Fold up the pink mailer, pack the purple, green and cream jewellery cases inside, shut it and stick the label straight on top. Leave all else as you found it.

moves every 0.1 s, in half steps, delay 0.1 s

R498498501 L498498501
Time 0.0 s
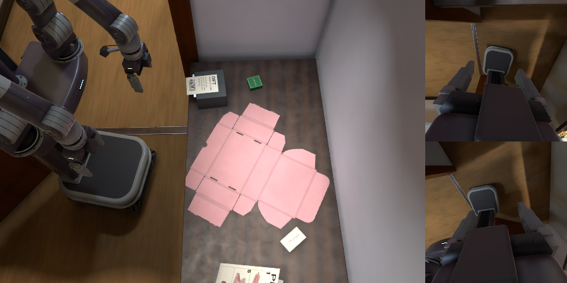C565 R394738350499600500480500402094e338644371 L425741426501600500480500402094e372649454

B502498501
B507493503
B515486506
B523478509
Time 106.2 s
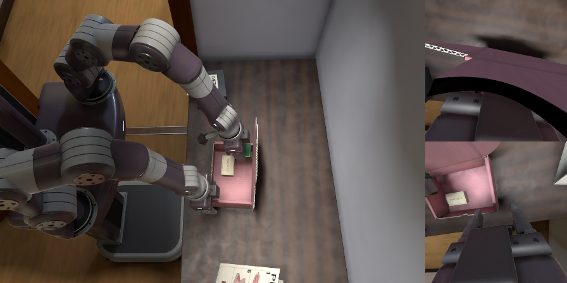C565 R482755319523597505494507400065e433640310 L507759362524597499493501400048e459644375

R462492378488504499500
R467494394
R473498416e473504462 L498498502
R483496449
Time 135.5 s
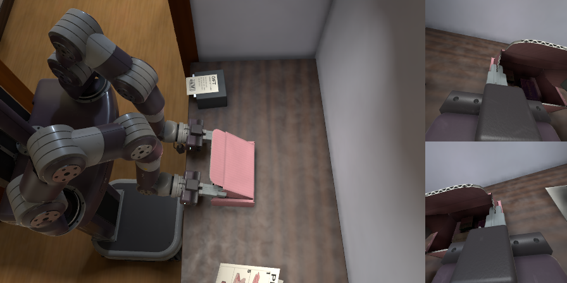C565 R493756327597524490489503401002e442673337 L496755373597524495495498400002e440673375

hold
hold
R498496502
R486494503
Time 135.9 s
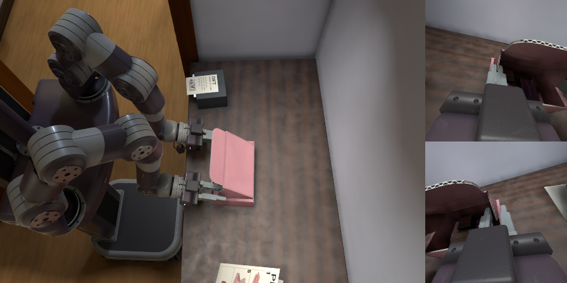C565 R493756326596525490489503401022e443674337 L496755374597525495496497400002e440672375

R470490503
R460486504
R460484502
R471486491
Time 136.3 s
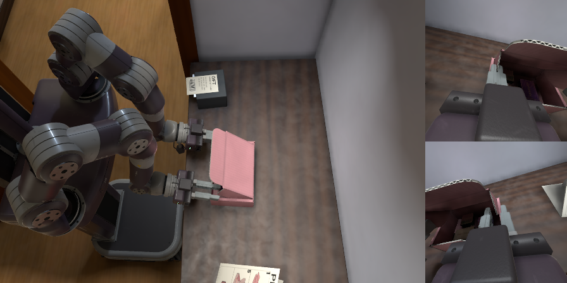C565 R487754327596525490489503401022e440672339 L496755373597525495496497400002e440672375

R484490478
R493492456501500508500
R498492442500500518503
R499490450498498536500 L498498498500500498500
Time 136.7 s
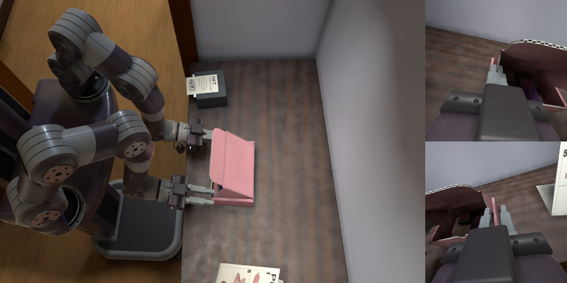C565 R484752321595529490488503401022e440670337 L496755374597525495495497400002e440672375

R494486466496492555506
R488478481495484565500
R487472487491474565500
R487470489484462560500
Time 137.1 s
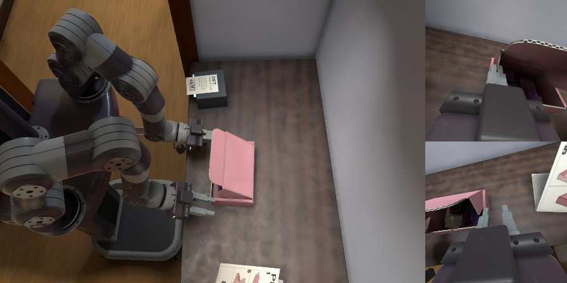C565 R483749315578562495496497400028e442648321 L496755373597524495495497400002e440673375

R487468489479452552508
R493462493478458542500
R504454500481468530509
R513442509483472528500
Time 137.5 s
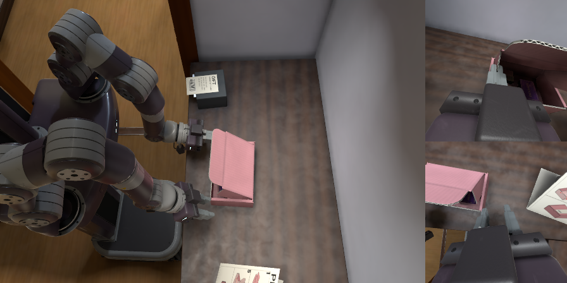C565 R481742312553585504527487405045e434627309 L496755373597525495495497400002e440673375

R517436512483470530505
R515438512485472530500
R513450513489474525500
R517468530483456514500
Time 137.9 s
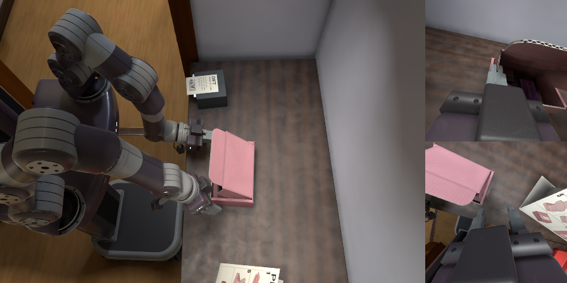C565 R484731314535594503549485414050e427618309 L496755373597524495495497400002e440673375

R524482554478432502505
R529488567473416495500
R530490575473412493500
R530494593475420493500
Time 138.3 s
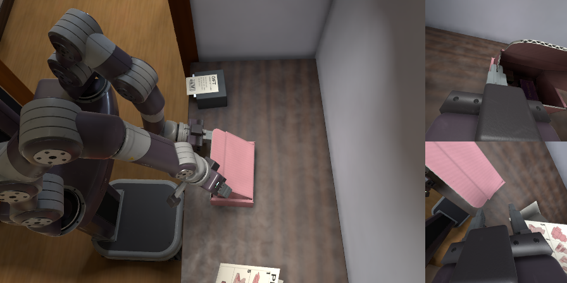C565 R490727324531595503583475450055e428618313 L496755373597525495495497400002e440673375

R525500608479434494500
R517504603487460495500
R509508586
R501518550
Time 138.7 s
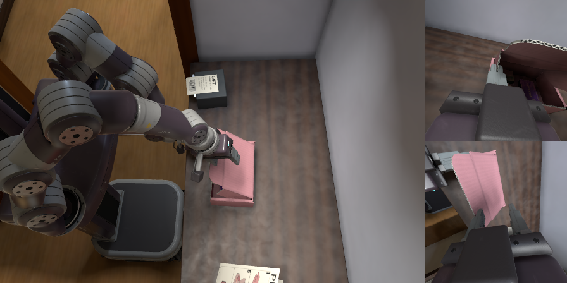C565 R495728344533595503594468490055e432621323 L496755373597525495495497400002e440673375

R494530521502500500500
R486534503502500502500
R476534501
R476534501500500504500
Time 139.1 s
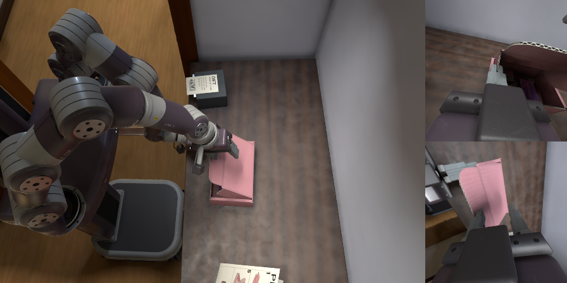C565 R494734349532595504594469490055e434625327 L496755373597525495496497400002e440673375

R478538500501500506500
R488540499501500506500
R496538498500500504503
R500528498
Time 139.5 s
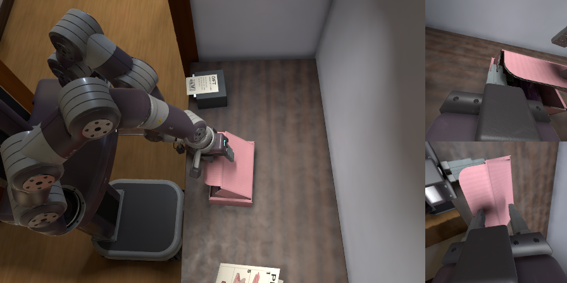C565 R491741349529596504595472491055e436628329 L495755373597524495495497400002e440673375

hold
hold
hold
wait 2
R494488499
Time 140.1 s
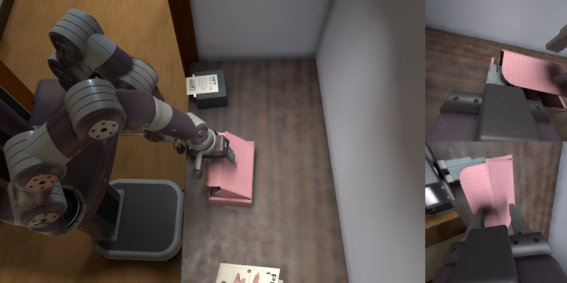C565 R491743349528596504596472491057e438630329 L495755373597524494495497400002e440673375

R494476499 L500498500500500502520
R494478499
R494488499 L496498500500498500500
L480496502
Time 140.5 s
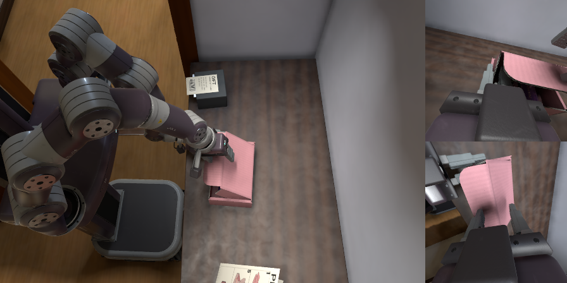C565 R491740349528596504596472491057e436628329 L496755373597524494495497400022e440673375

L466492502
L458486502
L462482504
L473486513
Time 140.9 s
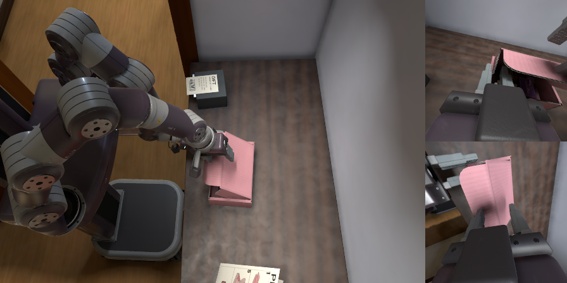C565 R491739349528596504596472490057e436628329 L490754374597524495496496400022e438671373

L489490525498500500500
L505496544494500505500
L518498554487500511496
R496504500500500502500 L533502545468500525500
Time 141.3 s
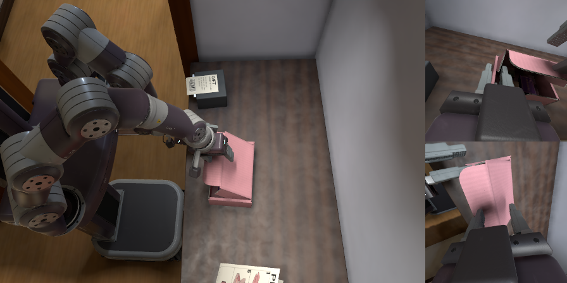C565 R491739349528596504596472490057e436628329 L488752379596526494496495400022e439669378

R490510501498500502500 L543504526454502539496
R486516499498500498500 L551502511456514545500e535430589
R484520500495500494500 L555500502466528544497
R484522500495500492500 L556502494479546532500
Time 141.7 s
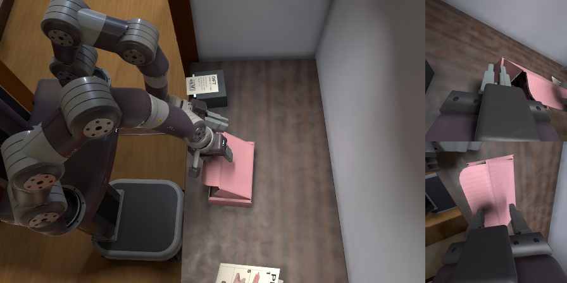C565 R489741349528596503596473491057e436629329 L496753385588544482497468405013e445658396

R484522502495500492500 L555502484488558519500
R486518501495502492500 L548502477494566505500
R488516499495500492500 L541504470497568494500
R490514499495500492500 L533504466503570488500
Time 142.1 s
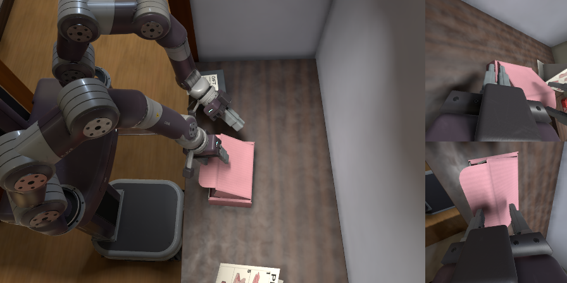C565 R486745350533595500594467491057e434633331 L508753383567553448468456416010e452656410

R492512499497500492500 L527506467510572485497
R494506499 L523508469518572482500
R496500498500500498500 L523508471522570482500
L521508474528566481500
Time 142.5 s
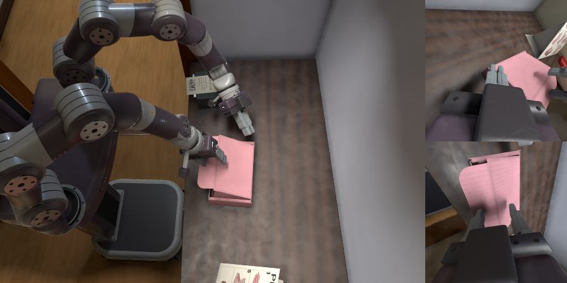C565 R485748350537593497592463492057e430636331 L514755377538553424427467440005e460664414

R498500498 L520510478532564483495
L518510482538562482500
L519510486542560482500
L521510488544556481500
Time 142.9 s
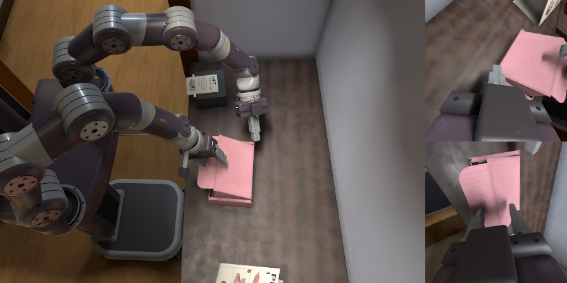C565 R485748350537593497592463493057e430636331 L519758373510567426404487476000e466668409

L521510488543550485500
L513506493529530491500
hold
L498498498502502498500
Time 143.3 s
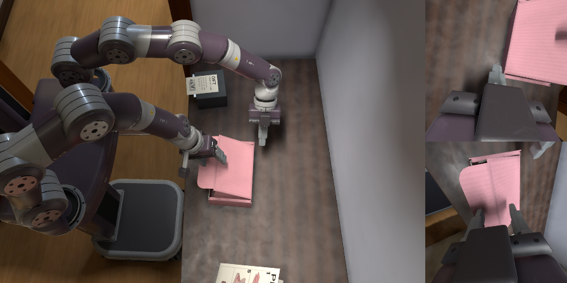C565 R485748350537593497592463492057e430636331 L523760371495584446400499508000e470671401

hold
hold
hold
hold
L496498498
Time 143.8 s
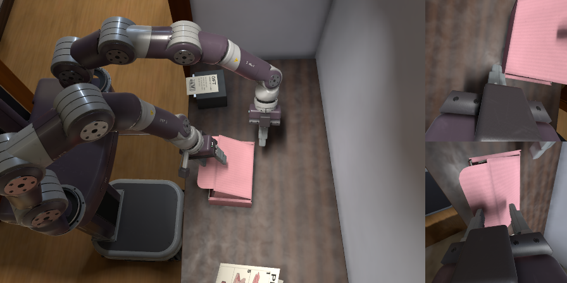C565 R485748350537593497593463493057e430636331 L523760371496585447400500508000e470671400

hold
hold
hold
L494518485501504506500
L491536471501508510500
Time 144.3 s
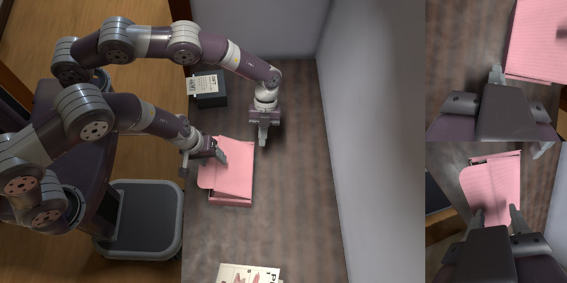C565 R485748350537593497592463493057e430636331 L523760371496585447400500508000e470670400

L488548463501510512500
L488546463501510512500
L487538469501506508500
L486526477500502504500
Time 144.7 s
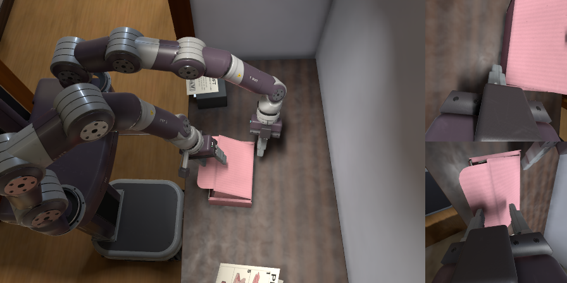C565 R485748350537593497593463493057e430636331 L521769365485584449401491515000e472683396

R500504504500502500500 L484518484
R503512508500504500500 L484516486
R509518507 L491508491
R512522503
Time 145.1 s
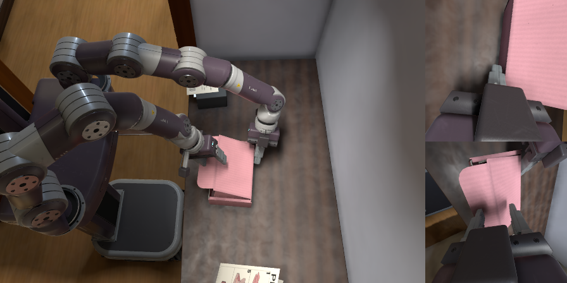C565 R485749351537593496593463491057e431637332 L519774361483584449402490516000e471687394

R516522500
R520520500
R524516499500500496497
R528512499
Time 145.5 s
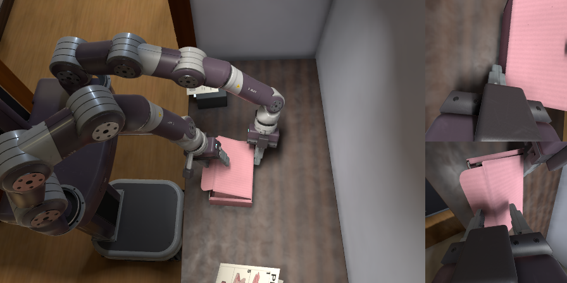C565 R487754351536593496593464491058e434641333 L519774360483584449402490516000e471687394

R528506499
R526502499502500498500
R524500499
R520500500
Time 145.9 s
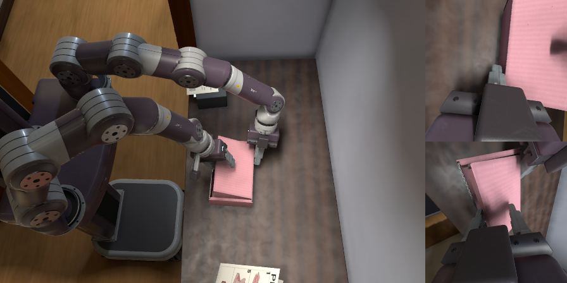C565 R492756350536593496593464491056e438644334 L519774360483584449402490516000e471687394

R514498501
hold
hold
hold
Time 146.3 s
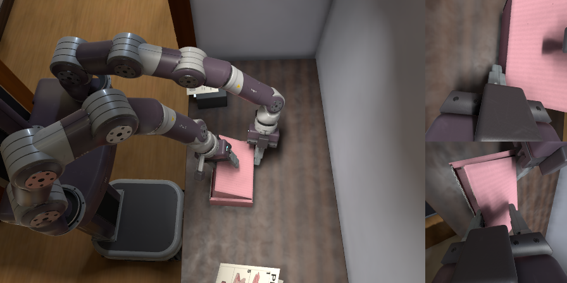C565 R495756350536593496593464491055e439644334 L519774360483584449402490516000e471687394

R500504500500502502493
R496510500501502506485
R490512501501502510500
R484514502503500512497
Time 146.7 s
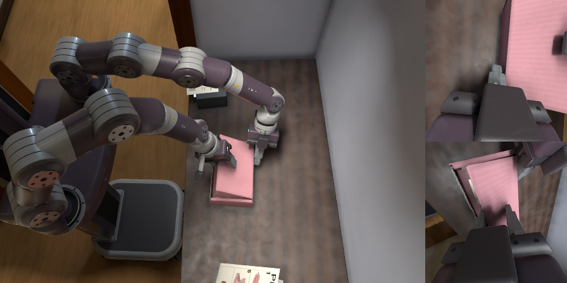C565 R494757350534594496593466491041e441644334 L519774360483584449402490516000e471687394

R482518500502500516500
R480522500502500520500
R478526498502500524508
R474530501505500528510
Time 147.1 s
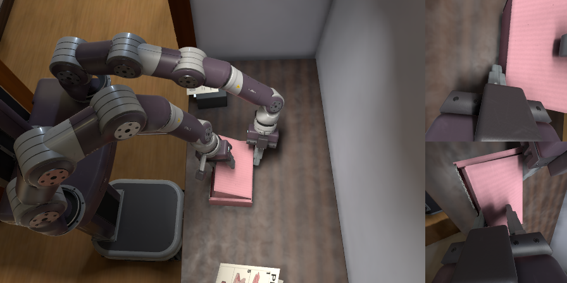C565 R493759351526596496596473490044e445643336 L518774360483584449402490516000e471687394

R476534499505500530507
R486522499505500526519
R488520499504500518500
R488522499503500510525
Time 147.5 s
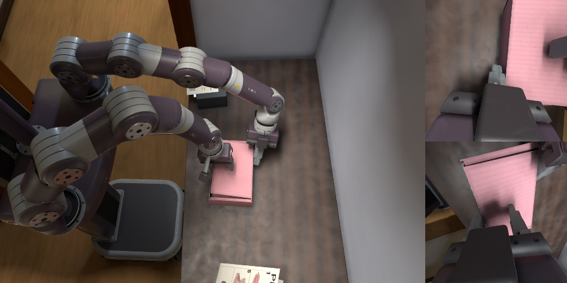C565 R490762351513599498599487490059e449645336 L518774360483584449402490516000e471687394

R492518499
R492516499 L500494500
R494514499 L511482505500500498500
R496512498 L524464516500498496500
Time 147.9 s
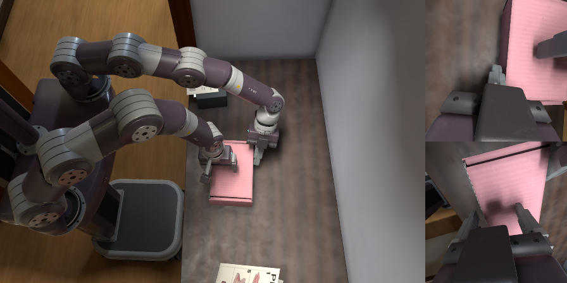C565 R489766351510600499599490490084e451648336 L519774360483584449402490516000e471687394

R496510498 L526444537499496492500
L518430558497492486500
R496488498 L499430568484488482500
R497468492500500504480 L477436567469486477510
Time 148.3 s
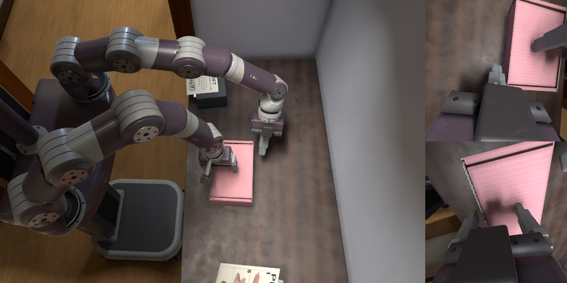C565 R489767351510600499599490490084e451649336 L523764368490584447401496513000e471678398

R511454473 L452450559463480470507
R523452449500500502460 L433462553468470463500
R533454430500500502460 L423472554485464457503e418434545
R536458422500502504460 L420478561508462457506
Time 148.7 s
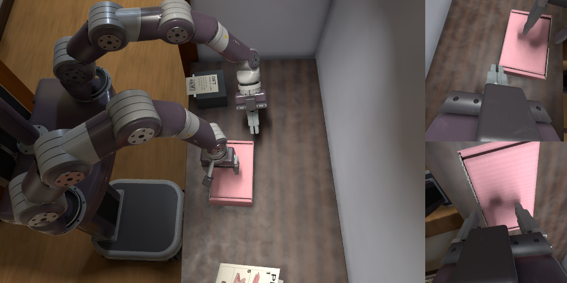C565 R491760346508600500599492490066e451644331 L516754380516570430402518496004e462660412

R538460420498502504471 L414484565532468462500
R538460424498500502474 L411488570549476469503
R535466432 L401494573558492476500
R527474447 L393496574558506480503
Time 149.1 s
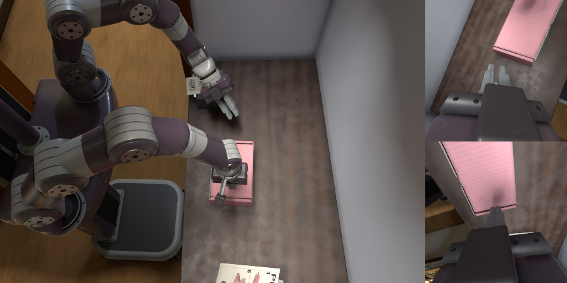C565 R500751328505600500599495490000e452640318 L496750396553571454416551482013e435644413

R515484470498500500500e510494485 L391502574546516475500e423482516
R503494490 L393508572529520469504
R500500500 L395512573516510462500
L399514571512496457500
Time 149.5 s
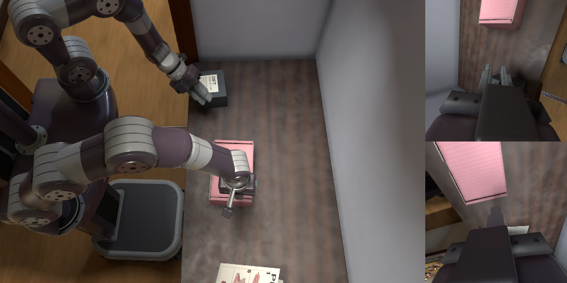C565 R503748323505600499599495490000e454639316 L477750410562572469426567505020e423642417

L407508568511476455500
L416504565511460455504
L430502560512450461500
L443502550511452469500
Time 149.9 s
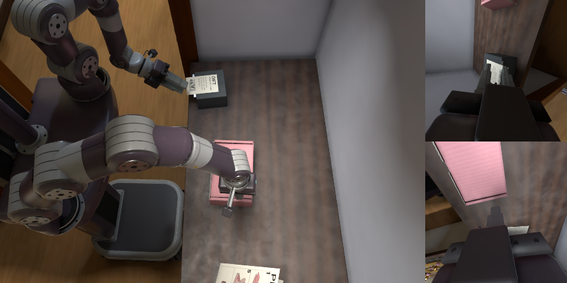C565 R503748323505600499599495490000e454639316 L457752424585551484449586502024e408654435

L467500530508468481500
L487498511
hold
hold
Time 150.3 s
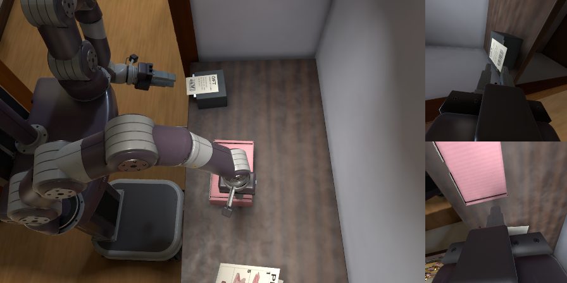C565 R503748323505600499599495490000e454639316 L449752431592538508463593497024e396664443

hold
hold
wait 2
R498498496
hold
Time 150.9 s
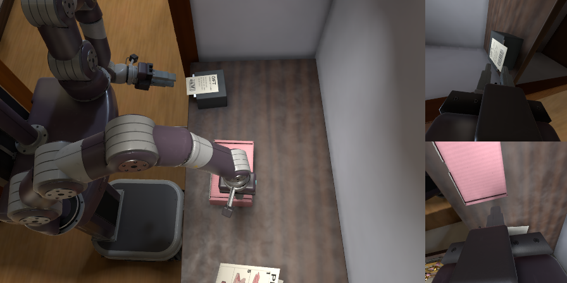C565 R503748323505600499599495490000e454639316 L449752431592538508463593497024e396664443

R498498498
hold
L506510499501500494500e506528515
Re502498500 L520530502502500482500e519574532
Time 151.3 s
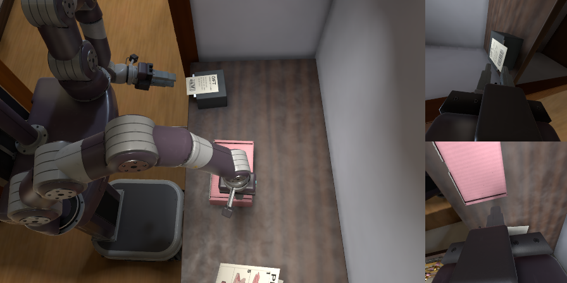C565 R503748323505600499599495490000e454639316 L449752431592537508463593497024e396664443

L532540503501500476500e534600533
Re504494500 L537540504501498476500e546598519
L536532500502498480500e551578511
L532514499503498486500
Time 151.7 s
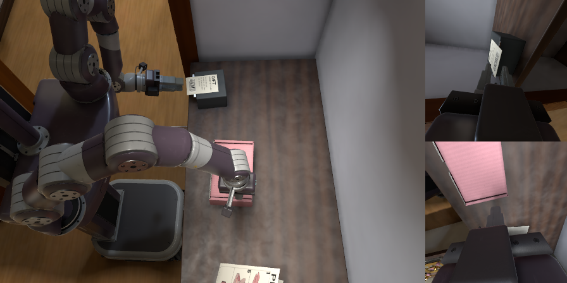C565 R503748323505600499599495490000e453639316 L457760432597522508478598498024e402681448

L522506498501500494476
hold
hold
L498500500500498500500
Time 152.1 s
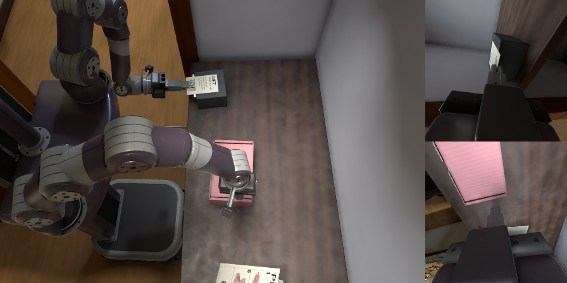C565 R503748323505600499599495490000e453639316 L461762432598517508483599499001e410687448

hold
hold
hold
hold
L496496500500498500500e501502512
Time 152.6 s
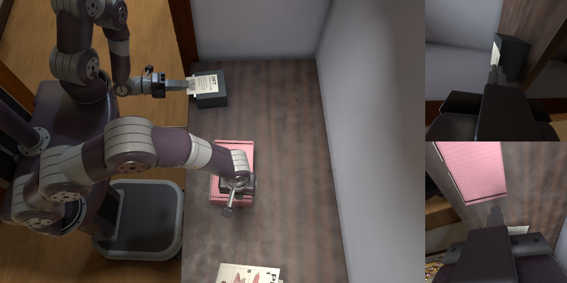C565 R503748323505600499599495490000e453639316 L461761432598515508485599499001e410688448

R498498500 L494482499499498494500e494502517
L484462498499498492500e478488522
L470438497499498494500e456460523
Re504498500 L481428488500502498500
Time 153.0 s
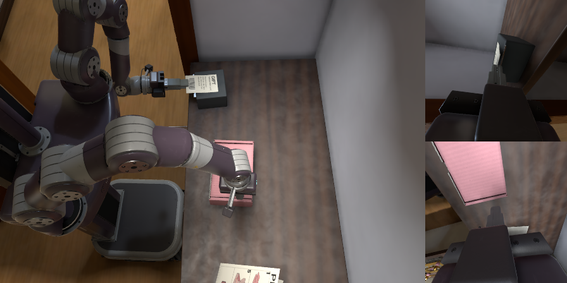C565 R503748323505600499599495490000e453639316 L460758432599512508488599499000e408687451

L515434474500508500500
L556454460500514502500
L590474452502518502500
L605490445502520502500
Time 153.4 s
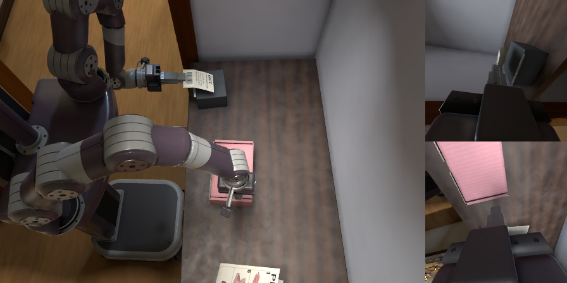C565 R502748323505600499599495490000e453639316 L462745428599512504488599499000e414675449

L608494440500520502500
L595494430500516502500
L577496412500512502500
L553500394500508500500
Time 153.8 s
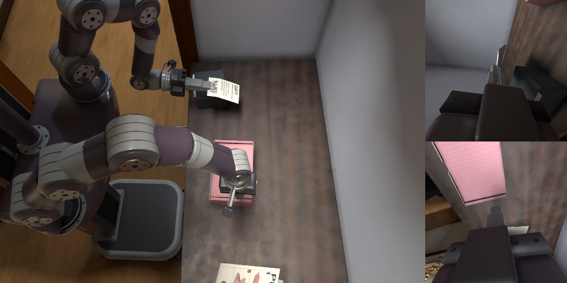C565 R503748323505600499599495490000e453639316 L484744416599514491486599501000e440670431

L526504383
L505508379500500498500
L493508378502498498500
L489508378502496496500
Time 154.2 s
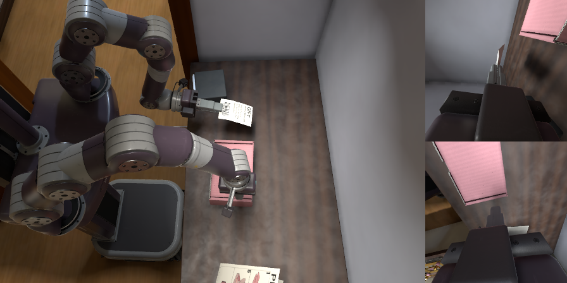C565 R503748323505600499599495490000e453639316 L492746390598514488486599502000e450671392

L489506378500496496500
L490508380500496496500
L490508380500496498500
L488508389500496498500
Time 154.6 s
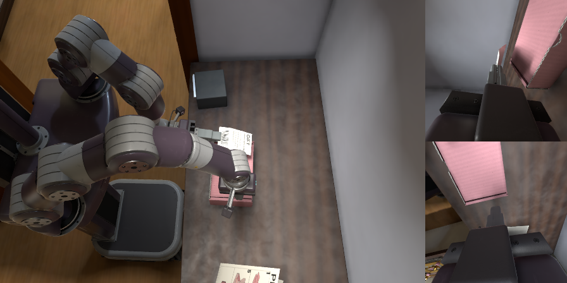C565 R503748323505600499599495490000e453638316 L490747368599512490489599501000e442673367

L490506403
L493504432
L497502468500500500500
hold
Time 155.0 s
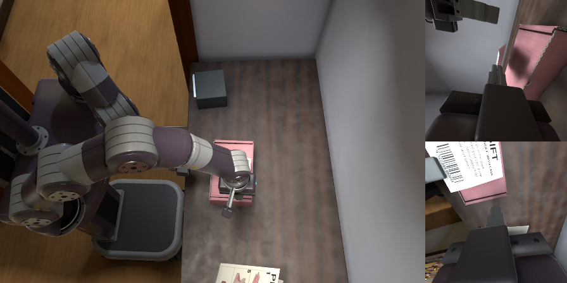C565 R503748323505600499599495490000e453639316 L488749348599510492490599501000e431675351

L498498502
hold
hold
hold
